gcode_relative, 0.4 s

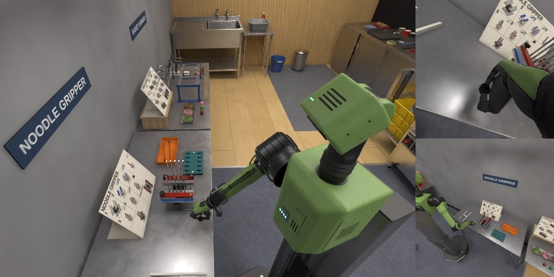R 256 -414 829, 2 3 -100, 89 -45 0, 13, tips 17 27 107, 18 65 108, 7 45 64, -10 42 57. Base. Camera 437 226 1973, -26 -71 -65, -93 36 -2

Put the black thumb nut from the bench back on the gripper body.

G91 G1 X12.2 Y-18.6 Z36.8 A1.1 B4.1 C-19.4 S0.0
